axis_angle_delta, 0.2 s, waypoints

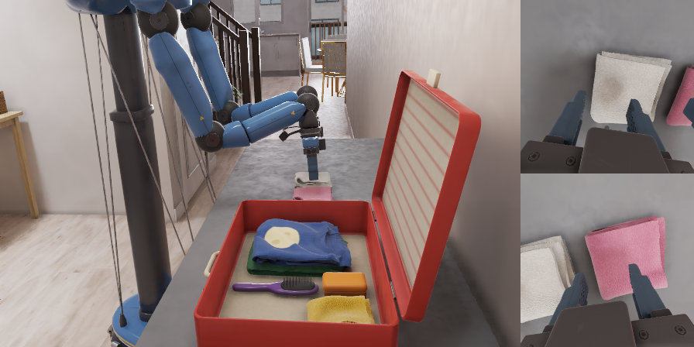R 504 -107 75, 8 -16 -98, -1 -99 16, 56. L 499 57 75, 8 -16 -98, -1 -99 16, 56. Base. Camera 515 -1541 574, -12 94 -32, 99 11 -4

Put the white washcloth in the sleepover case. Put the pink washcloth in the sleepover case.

right position: 0.0 -0.1 -3.1; rotation: -0.37 0.93 0.00 3.2
left position: 0.0 -0.1 -3.1; rotation: -0.37 0.93 0.00 3.2
base: 0.0 0.0 0.0
